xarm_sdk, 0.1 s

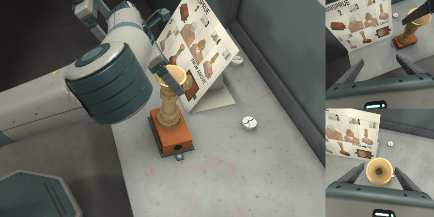R 629 -262 248, 48 -13 -87, -26 -97 0, 115. L 577 -13 255, 44 -25 -86, -50 -87 0, 124. Camera 194 -828 942, 38 53 -76, 83 -56 2
right.set_servo_cartesian([629.4, -261.9, 248.2, -180.0, -30.1, -15.0])
right.set_gripper_position(767)
left.set_servo_cartesian([577.3, -12.7, 254.9, 179.9, -30.3, -30.0])
left.set_gripper_position(823)

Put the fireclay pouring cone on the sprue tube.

right.set_servo_cartesian([629.8, -261.8, 248.4, -179.9, -30.1, -15.1])
right.set_gripper_position(850)
left.set_servo_cartesian([577.5, -12.7, 254.7, 179.9, -30.3, -30.0])
